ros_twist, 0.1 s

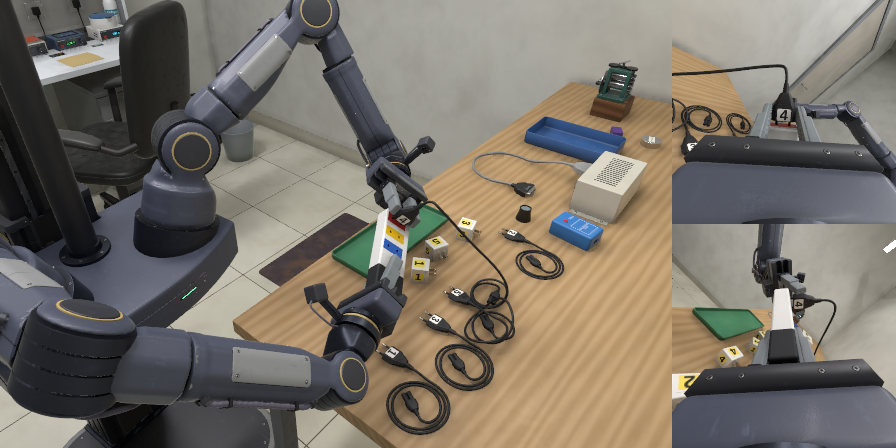R 490 226 172, -22 97 6, 66 10 74, 28. L 468 315 221, 61 -79 5, -63 -44 64, 34. Camera 778 -319 701, -47 66 -58, 82 58 -1

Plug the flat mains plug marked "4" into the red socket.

right_twist: {linear: {x: 0.000, y: 0.000, z: 0.000}, angular: {x: 0.00, y: 0.00, z: 0.00}}
right_gripper: {position: 0.000}
left_twist: {linear: {x: 0.000, y: 0.000, z: 0.000}, angular: {x: 0.00, y: 0.00, z: 0.00}}
left_gripper: {position: 0.000}
